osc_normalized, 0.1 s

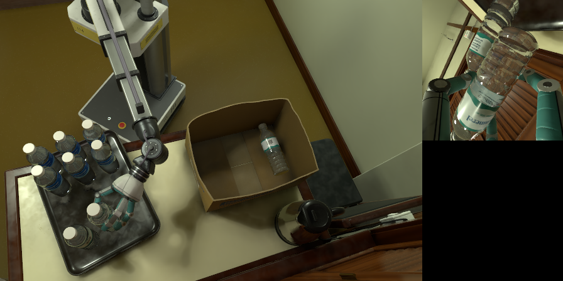R 751 549 182, 98 -8 -20, 9 100 0, 76, tips 0 -40 146, 43 27 147, -43 22 147. Camera 764 809 1090, -40 -11 -91, -47 88 9

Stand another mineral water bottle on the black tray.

[-0.003, 0.001, -0.064, 0.000, 0.000, 0.000, 0.13, 0.000, 0.000, 0.000, 0.000, 0.000, 0.000, 0.000, 0.000, 0.000]
